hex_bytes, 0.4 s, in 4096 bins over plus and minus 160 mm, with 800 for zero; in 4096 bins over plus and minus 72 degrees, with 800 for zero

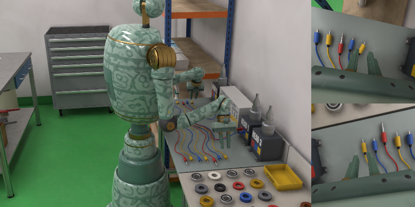R 340 856 1466, 6 92 -38, -98 -1 -17, 22. L 249 856 2117, -5 93 37, 99 2 10, 22. Base. Camera 908, 0 39 92, 100 0 0

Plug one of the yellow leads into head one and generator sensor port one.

81B81E8497E77FF835CC380E7E883F80E8007D9CC7800800800
